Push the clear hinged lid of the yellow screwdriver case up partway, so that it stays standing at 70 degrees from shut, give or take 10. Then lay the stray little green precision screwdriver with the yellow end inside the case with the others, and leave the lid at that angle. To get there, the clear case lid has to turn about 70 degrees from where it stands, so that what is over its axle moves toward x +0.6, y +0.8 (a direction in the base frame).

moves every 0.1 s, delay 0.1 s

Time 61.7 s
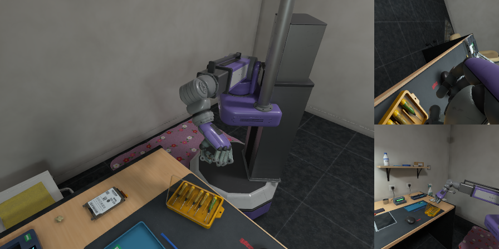C536 R521626372479591464587500450000t517534604i518562604m507536587r491532578l482532570e517584424

done
